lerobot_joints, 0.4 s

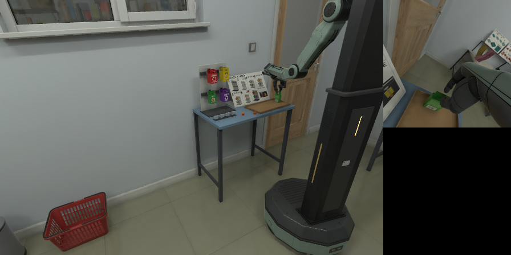R joints 0 28 64 -41 -89 86, 680 -139 117, 2 -8 -100, 7 -99 8, 6, tips 19 38 148, 21 74 150, 8 53 90, -14 48 80. Torso joints 783. Base. Camera -875 985 622, 89 -16 -43, -21 -98 -8
{"j1.pos": 0.0, "j2.pos": 28.1, "j3.pos": 64.5, "j4.pos": -41.5, "j5.pos": -88.7, "j6.pos": 85.6, "grip.pos": 5, "thumb_x.pos": 19.5, "thumb_y.pos": 38.4, "thumb_z.pos": 148.4, "index_x.pos": 21.3, "index_y.pos": 73.7, "index_z.pos": 150.3, "middle_x.pos": 8.2, "middle_y.pos": 52.8, "middle_z.pos": 90.0, "ring_x.pos": -13.6, "ring_y.pos": 48.4, "ring_z.pos": 79.7, "t1.pos": 783.1, "forward.pos": 0.0, "left.pos": 0.0, "turn_left.pos": 0.0}

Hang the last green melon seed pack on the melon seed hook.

{"j1.pos": -0.1, "j2.pos": 28.3, "j3.pos": 63.9, "j4.pos": -42.0, "j5.pos": -88.6, "j6.pos": 85.9, "grip.pos": 0, "thumb_x.pos": 19.6, "thumb_y.pos": 45.1, "thumb_z.pos": 148.4, "index_x.pos": 22.3, "index_y.pos": 64.2, "index_z.pos": 150.4, "middle_x.pos": 8.2, "middle_y.pos": 52.8, "middle_z.pos": 90.1, "ring_x.pos": -13.6, "ring_y.pos": 48.2, "ring_z.pos": 79.2, "t1.pos": 783.1, "forward.pos": 0.0, "left.pos": 0.0, "turn_left.pos": 0.0}
